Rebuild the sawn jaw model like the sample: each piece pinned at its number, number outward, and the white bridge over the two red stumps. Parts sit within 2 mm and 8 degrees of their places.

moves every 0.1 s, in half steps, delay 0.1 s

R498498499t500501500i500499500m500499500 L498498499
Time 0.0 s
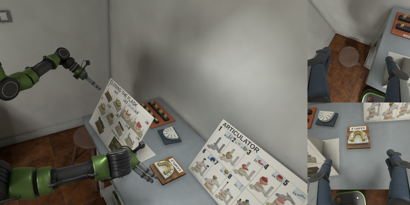C533 R503680403553577536556500417126t500425646i512574647m488574647e403628337 L416667545534580550576509435126t500575645i512426647m488426647e350625449

R501494488494504501500t500509500i500491500m500491500
R504486471487510501500t500512500i500488500m500488500
R507472446476522503500t500511500i500489500m500489500
R508456420466536503500t500510499i500490499m500490499
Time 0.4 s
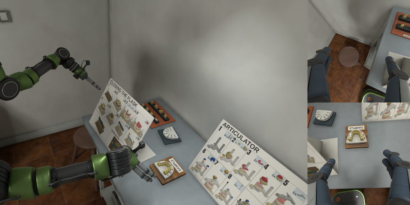C533 R504678400554579530552496415109t500436646i512562647m488562647e403628337 L416667545534580550576509435126t500575645i512426647m488426647e350625449

R506442401460548504500t500511500i500489500m500489500
R503434389458558504500t500511500i500489500m500489500
R499428384459564503500t500512500i500488500m500488500
R496424384461570499500t500511500i500489500m500489500 L500498497
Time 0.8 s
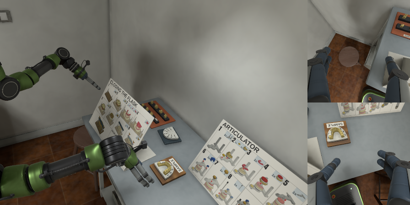C533 R505670384556583498529479407083t500449646i512549647m488549647e399628335 L416666545534580550576509435126t500575645i512426647m488426647e350625449

R492422387464576499500t500511500i500489500m500489500
R490422390468580497500t500511500i500488500m500488500
R492422391473584496500t500512500i500488500m500488500
R493424392476586495500t500512500i500488500m500488500
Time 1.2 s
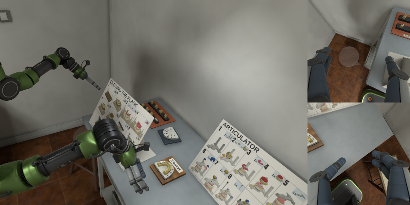C533 R503658366548579463491462408056t500463646i512536647m488536647e399628335 L416666545534580550576509435126t500575645i512426647m488426647e350625449

R497428390479588495500t500504499i500497499m500497499
R500430390482588494500t500513497i500490498m500490498
R501430388485590494500t500504499i500497499m500497499
R501430388485590494500t500511498i500491499m500491499
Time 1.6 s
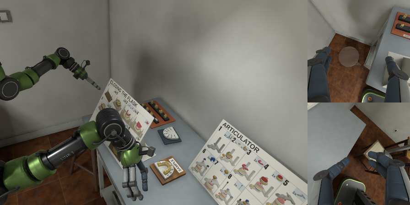C533 R502648351530574440456455422038t500473644i512528646m488528646e403628337 L416666545534580550576509435126t500575645i512426647m488426647e350625449

R500430387486590495500t500498501i500501501m500501501
R495430386489590495500t500496501
R492436394491582496500
R490444407492572497500t500497501
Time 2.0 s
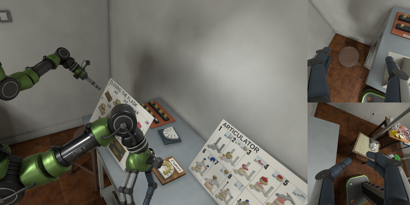C533 R501637332496569428422453458037t500472645i512527646m488527646e416628341 L416667545534580550576509435126t500575645i512426647m488426647e350625449

R492456428494554498500
R493468451496538499500
R495480469498522499500
R496490485
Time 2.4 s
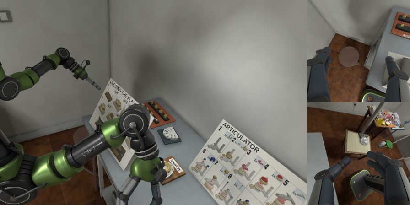C533 R500631323479568430414453480039t500471646i512527647m488527647e423627342 L416666545534580550576509435126t500575645i512426647m488426647e350625449

hold
hold
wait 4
R498498496
hold
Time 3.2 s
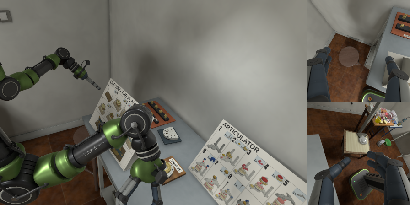C533 R499630322478568430414453482039t500471646i512527647m488527647e423627342 L416666545534580550576509435126t500575645i512426647m488426647e350625449

hold
R497500498
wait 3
B502502501
B506507505
B511515511
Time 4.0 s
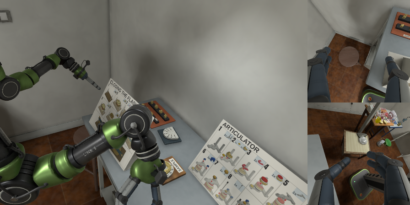C533 R499631323478568430414453481039t500471646i512527647m488527647e423627343 L416666546533580550576509435126t500575645i512426647m488426647e350625451

B517524517
B523532522
B528539527
B532545532
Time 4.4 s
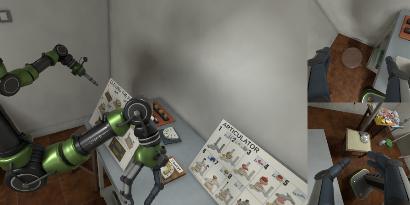C533 R502631342482568429415453477039t500471646i512527647m488527647e424627362 L407666561531580552579509439126t500575645i512426647m488426647e345625465

B535550535
B538553538
B540556540
B541559542
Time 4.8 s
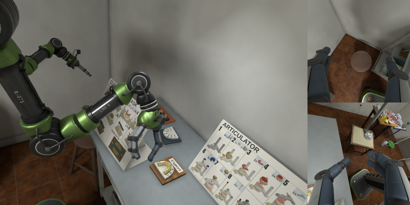C533 R502631383489568427418453468039t500471646i512527647m488527647e423627396 L386666591525580555585509448126t500575645i512426647m488426647e333625489

B542560542
B542560542
B541558541
B539555539
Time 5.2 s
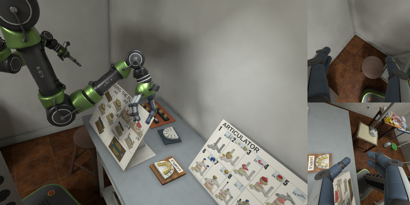C533 R498631431498568426422453459039t500471646i512527647m488527647e418627433 L357667623519580557591509458126t500575645i512426647m488426647e317625515

B536551536
R500500493500500500500 B533546533
B529541529
B525534524
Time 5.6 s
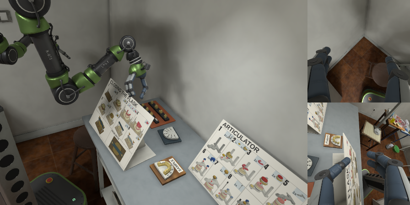C533 R489630470506568426427453451039t500471646i512527647m488527647e410627463 L330667647513580559594508468126t500575645i512426647m488426647e302625535

B520527519
B514519514
B508511508
hold
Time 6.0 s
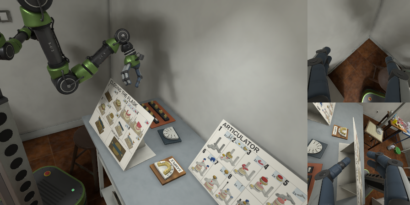C533 R483630490510567427429453448039t500471646i512527647m488527647e406627476 L315667658510580559596508473126t500575645i512426647m488426647e295625543

hold
hold
hold
hold
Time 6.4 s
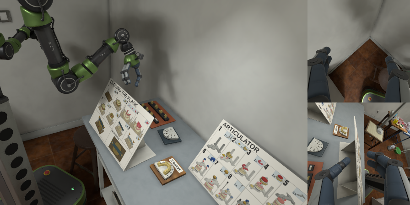C533 R484631489509568427429453447039t500471646i512527647m488527647e406627476 L315666657510580560596509473126t500575645i512426647m488426647e295625543

hold
hold
hold
hold
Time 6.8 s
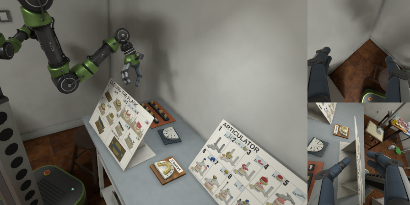C533 R484630491510567427429453447039t500471646i512527647m488527647e406627476 L315667658510580559596509473126t500575645i512426647m488426647e295625543

hold
hold
hold
hold
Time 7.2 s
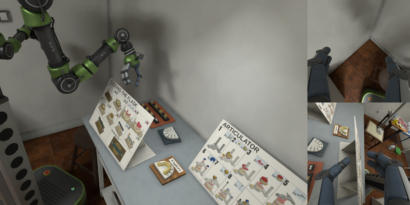C533 R484631490509568427429453447039t500471646i512527647m488527647e406627476 L315666658510580560596509473126t500575645i512426647m488426647e295625543

R498508496
R497518490
R497532483500502500500
R497544476
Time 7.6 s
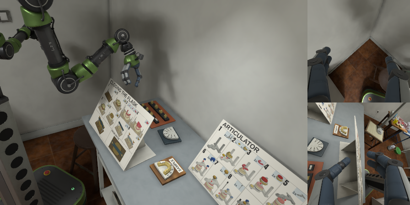C533 R484632490510568427429453447039t500471646i512527647m488527647e405627475 L315667658510580559596509473126t500575645i512426647m488426647e295625543

R499554474
R497558473501502498500
R489560475
R483558476
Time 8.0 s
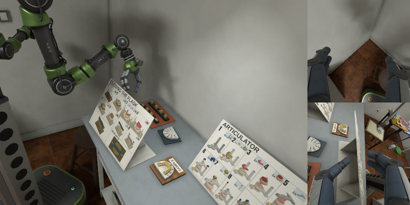C533 R483640486509568427429453448039t500471646i512527647m488527647e400628471 L315666658510580560596509473126t500575645i512426647m488426647e295625543

R478550479
R480542483
R485530487
R490520490
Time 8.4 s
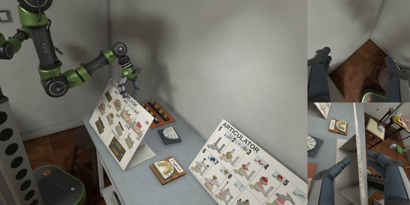C533 R481648483509568427428453448039t500471646i512527647m488527647e395628468 L315666658510580560596509473126t500575645i512426647m488426647e295625543

hold
hold
hold
hold
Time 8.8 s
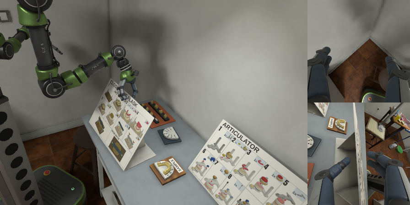C533 R480650483509568427428453448039t500471646i512527647m488527647e394628467 L315666658510580560596509473126t500575645i512426647m488426647e295625543

Rt500504500i500496500m500496500
Rt500505500i500495500m500495500
Rt500505500i500495500m500495500
Rt500505500i500495500m500495500
Rt500505500i500495500m500495500
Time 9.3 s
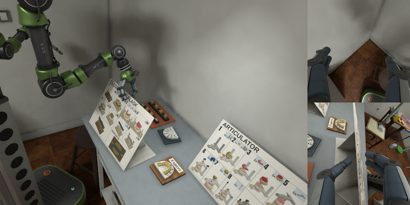C533 R480650483509568427428453448028t500477646i512522647m488522647e394628467 L315666658510580560596509473126t500575645i512426647m488426647e295625543

Rt500505500i500495500m500495500
Rt500505500i500495500m500495500
Rt500505500i500495500m500495500
Rt500505500i500495500m500495500
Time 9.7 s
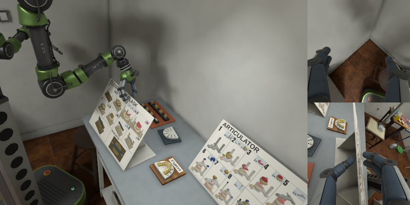C533 R480650483509568427428453448016t500483646i512516647m488516647e394628467 L315666658510580560596509473126t500575645i512426647m488426647e295625543

Rt500505500i500495500m500495500
Rt500505500i500495500m500495500
Rt500505500i500495500m500495500
Rt500505500i500495500m500495500
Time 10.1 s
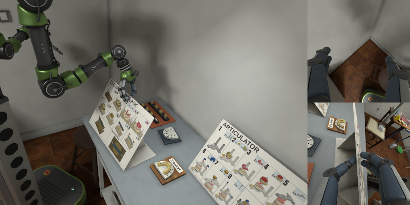C533 R480650483509568427428453448005t500489646i512511647m488511647e394628467 L315666658510580560596509473126t500575645i512426647m488426647e295625543

Rt500505500i500495500m500495500
Rt500500499i500495500m500495500
Rt500508496i500494497m500494497
Rt500517491i500488494m500488494
Rt500523487i500485491m500484491
hold
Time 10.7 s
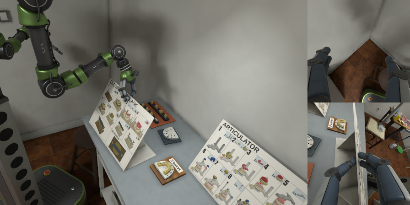C533 R480650483509568427428453448000t500492645i512506646m488507646e394628467 L315666658510580560596509473126t500575645i512426647m488426647e295625543

Rt500522488i500485492m500484492
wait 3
R492496494
R485490487
R467478474
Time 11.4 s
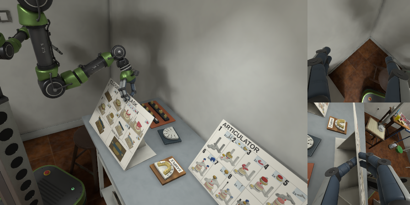C533 R479649482509568427428453448000t500492644i512506646m488507646e394628467 L315666658510580560596509473126t500575645i512426647m488426647e295625543

R455464463
R450438460
R455414463
R471392472499500502500t500520489i500483491
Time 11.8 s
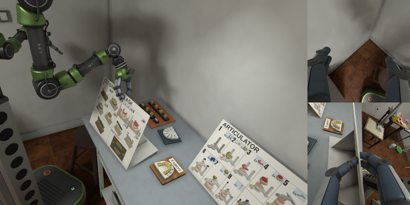C533 R472642477509568427428454448000t500493644i512508646m488507646e389628463 L315666658510580560596509473126t500575645i512426647m488426647e295625543

R489386475
R513400458499498502500i500481491m500483491
R532422434499496502500
R547450410499492502500
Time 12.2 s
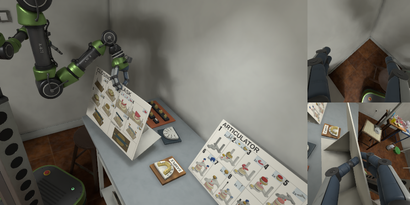C533 R473626472509568427429453447000t500493644i512508646m488507646e393628466 L315667658510580559596509473126t500575645i512426647m488426647e295625543

R553470398500492500500
R556486390500490500500
R557494389500490500500
R557496389498490499500
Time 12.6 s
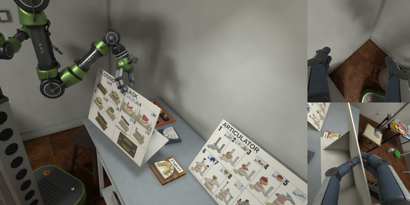C533 R481623456512568428432453444000t500493644i512508646m488507646e396628467 L315666658510580560596509473126t500575645i512426647m488426647e295625543

R559498390498490499500
R559498390498490499500
R559498390500490500500t500519490m500482490
R557498389500490500500
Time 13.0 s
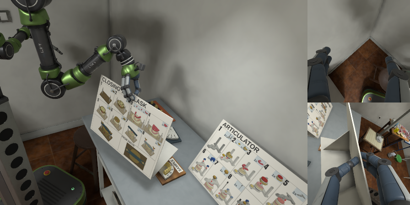C533 R490623439516568428435453441000t500493644i512508646m488507646e400628466 L315666658510580559596509473126t500575645i512426647m488426647e295625543

R557498389500490500500
R557498389500490497500
R557498389500490497500
R557498389498490499500
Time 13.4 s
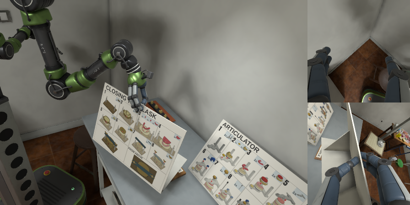C533 R499623422520568429438453437000t500493644i512508646m488507646e408627463 L315666658510580560596509473126t500575645i512426647m488426647e295625543

R557496389500490500500
R557496389500490500500
R557496389500490500500
R557496389500490500500
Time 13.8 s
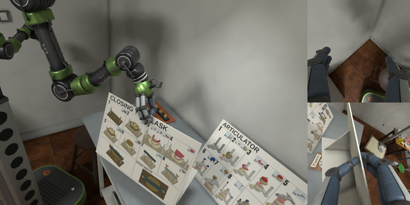C533 R508623405523568431441453434000t500493644i512508646m488507646e417625457 L315666658510580560596509473126t500575645i512426647m488426647e295625543

R557496389498490499500
R557496389498490499500t500518491i500481490
R554496389498490499500
R554496389500490500500
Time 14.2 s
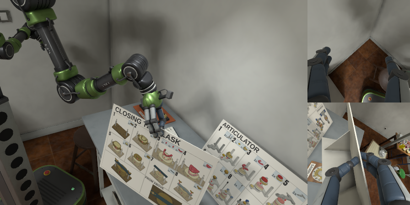C533 R516623391526568431444453432000t500493644i512508646m488507646e424622451 L315666658510580560596509473126t500575645i512426647m488426647e295625543

R554496389501490498500
R556496390501490498500
R556496390501490498500
R556498390500490500500
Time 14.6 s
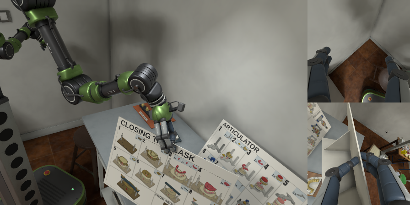C533 R526624372531568433448453428000t500493644i512507646m488507646e435614439 L315666658510580560596509473126t500575645i512426647m488426647e295625543

R555504392500490500500
R549524400498490499500
R541546414498492499500
R527576441498494499500
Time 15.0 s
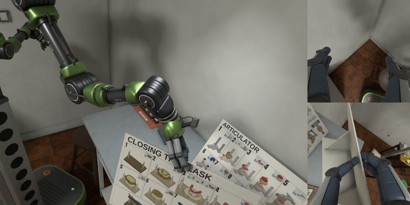C533 R535627356534568435452453426000t500493644i512507646m488507646e441606429 L316666658510580560596509473126t500575645i512426647m488426647e295625543

R516596470
R515604506
R518600533
R525580552
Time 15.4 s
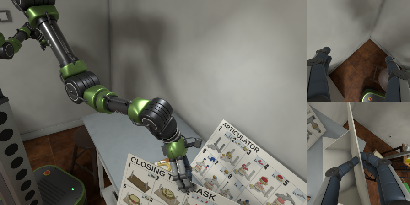C533 R538642353535568435453453426000t500493644i512507646m488507646e442605428 L315666658510580560596509473126t500575645i512426647m488426647e295625544

R528556554
R522536545
R514526529
R507516515
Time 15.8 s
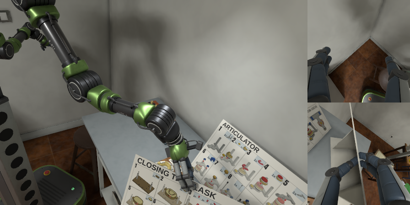C533 R542649361535567435453453426000t500493645i512506646m488507646e443606432 L315667658509580559596509473126t500575645i512426647m488426647e295625543

hold
hold
hold
R497496500
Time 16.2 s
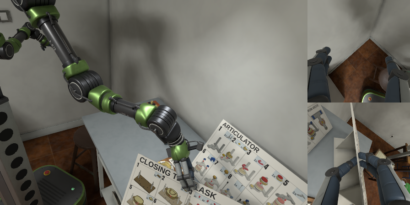C533 R543650361535567435453453426000t500492645i512506646m488507646e443606432 L315666658510580560596509473126t500575645i512426647m488426647e295625543

hold
hold
hold
hold
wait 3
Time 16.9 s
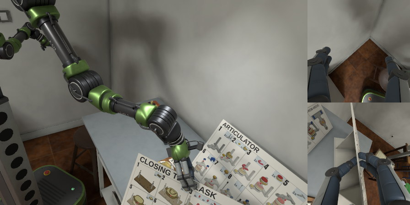C533 R543650361535567435453453426000t500492645i512506646m488507646e443606432 L315666658509580560596509473126t500575645i512426647m488426647e295625543

R496498499t500518491i500484491
Rt500509496i500492496m500491496
Rt500499500i500500501m500501500
Rt500498500i500502500m500502500
Rt500498500i500503500m500503500
Rt500497500i500504500m500503500
Rt500491500i500509500m500508500
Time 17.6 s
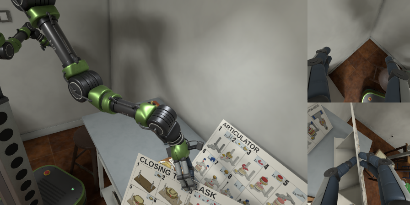C533 R543650361535568435453453426004t500489645i512509646m488510646e443607432 L315666658510580560596509473126t500575645i512426647m488426647e295625543

Rt500483500i500517500m500516500
Rt500485500i500516500m500515500
Rm500511500
hold
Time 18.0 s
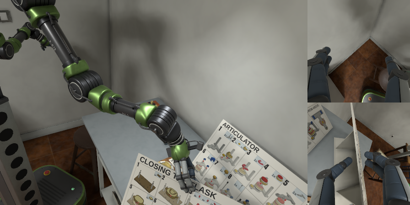C533 R543650361535568435453453426035t500473645i512525646m488525646e443607432 L315666658509580560596509473126t500575645i512426647m488426647e295625543

R497498498
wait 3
R497496500
R498492503
R501480508
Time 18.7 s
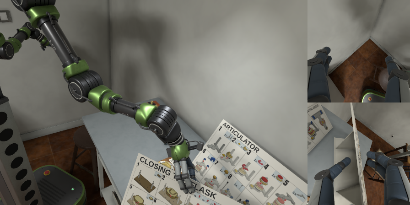C533 R543650361535568435453453426038t500472645i512527646m488527646e443606432 L315666658509580560596509473126t500575645i512426647m488426647e295625543

R506466516
R511448525
R517432532
R518438540498494503500
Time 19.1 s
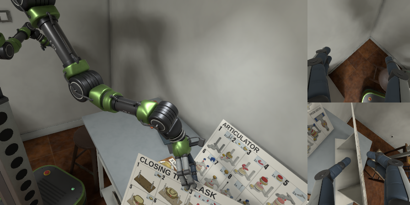C533 R544645364535568435453453426038t500472645i512527646m488527646e444606434 L315666658509580560596509473126t500575645i512426647m488426647e295625543

R517456549493484507500
R513478568484468516500
R512492590474450523500
R510498610468436528500
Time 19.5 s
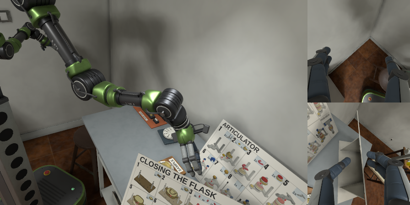C533 R548638372538566435462447424038t500472645i512527646m488527646e445607437 L315666658509580560596509473126t500575645i512426647m488426647e295625543

R506500622464428531500
R500502628462422532500
R493508630461420534500
R486512627462420532500
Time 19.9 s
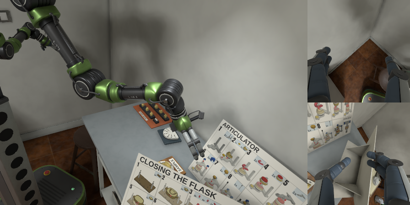C533 R550639391551562440501430429038t500472645i512527646m488527646e443611445 L315666658509580560596509473126t500575645i512426647m488426647e295625543

R477516626462418532500
R469522623465418532500
R463524624466416530500
R459528620469416530500
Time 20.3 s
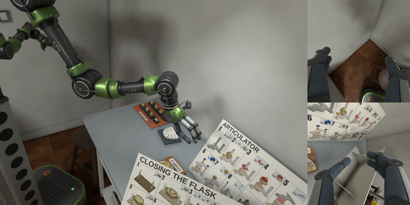C533 R547641410564561453540422453038t500472645i512527646m488527646e438616453 L315666658509580560596509473126t500575645i512426647m488426647e295625543

R454532620470416528500
R453536618470416528500
R451540617471416526500
R454542617473416525500
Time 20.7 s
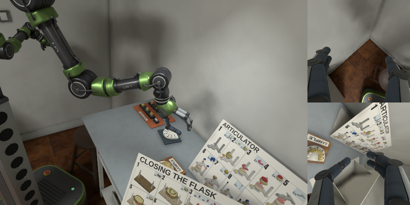C533 R542647429571565473565425489038t500472645i512527646m488527646e431620459 L315666658509580560596509473126t500575645i512426647m488426647e295625543

R454546617474416526500
R455548618475414524500
R457550619475414524500
R460550619475414521500
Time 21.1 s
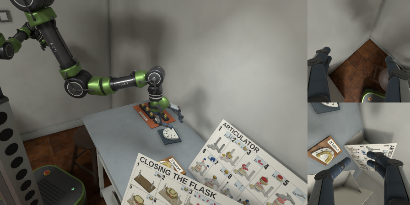C533 R535654448568573495571436530038t500472645i512527646m488527646e425623464 L315666658509580560596509473126t500575645i512426647m488426647e295625543

R461550620476414520500
R463550621476416520500
R465550622476416517500
R465550625476416517500
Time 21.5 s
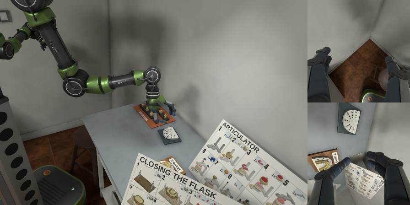C533 R530662467557581514555449566038t500472645i512527646m488527646e422624468 L315666658510580560596509473126t500575645i512426647m488426647e295625543

R464550627476416517500
R464546627474416516500
R464546627474416516500
R461544627475418514500
